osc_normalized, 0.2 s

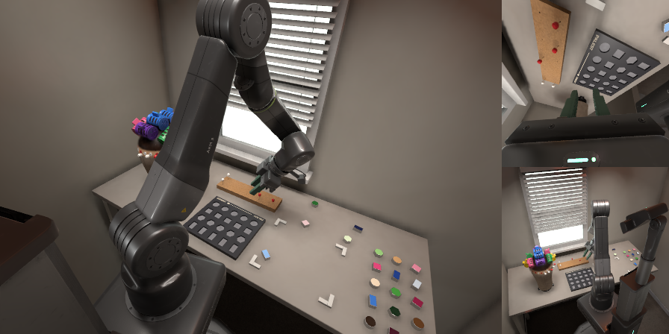R 429 -133 155, 9 55 -83, -97 -16 -20, 28. Base. Camera -204 -259 672, 81 18 -56, 26 -96 6

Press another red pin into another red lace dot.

[0.172, -0.173, -0.125, 0.133, 0.106, -0.158, 0.50, 0.000, 0.000, 0.000]
